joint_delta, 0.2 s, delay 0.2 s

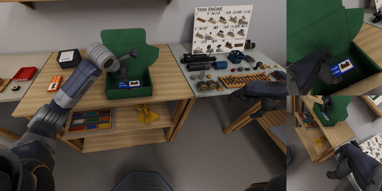R joints 84 68 -48 111 96 -101 -18, 368 -333 960, 0 1 -100, 77 64 0, 44, tips 15 6 124, 15 87 125, 6 43 74, -10 40 66, -21 39 60. L joints 31 62 -56 98 37 -92 56, 564 115 904, 5 -24 -97, -99 -17 0, 45, tips 15 -6 124, 15 -87 125, 6 -44 74, -10 -40 64, -22 -40 59. Torso joints 455. Base. Camera 110 3 1311, 64 4 -77, 6 -100 0

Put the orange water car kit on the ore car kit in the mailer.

R500499499500499500499500t500500500i500500500m500500500r500500500l500500500 L608511523550588516317499t500500500i500500500m500500500r500500502l500500500 B500500500
